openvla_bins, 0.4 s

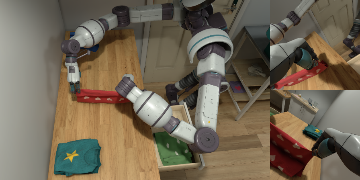R -341 -2 1286, -5 71 71, 7 71 -70, 0, tips 20 48 154, 30 65 155, 6 62 154. L -41 0 1302, -7 51 86, 2 86 -51, 0, tips 20 -47 153, 30 -63 154, 6 -62 155. Base. Camera 2019, 5 -61 -79

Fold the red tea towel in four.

133 97 85 114 133 131 0 128 128 128 128 128 128 128 128 128 133 93 88 142 125 124 1 128 128 128 128 128 128 128 128 128 128 128 128
